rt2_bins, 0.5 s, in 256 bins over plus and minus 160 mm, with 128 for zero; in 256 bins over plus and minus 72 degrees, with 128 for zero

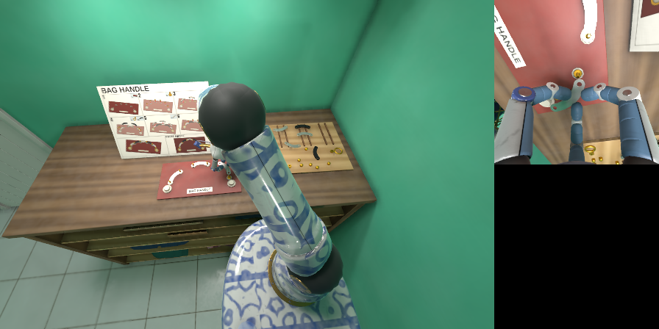R 471 189 47, 0 0 -100, 73 -68 0, 17, tips 0 -17 133, 14 8 132, -14 8 132. Base. Head -6 56. Camera 11 144 710, 56 -6 -82, -10 -99 0

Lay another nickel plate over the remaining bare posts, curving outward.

0 128 129 120 128 129 128 231 128 128 128 129 128 129 127 128 129 128 128 128 128 128
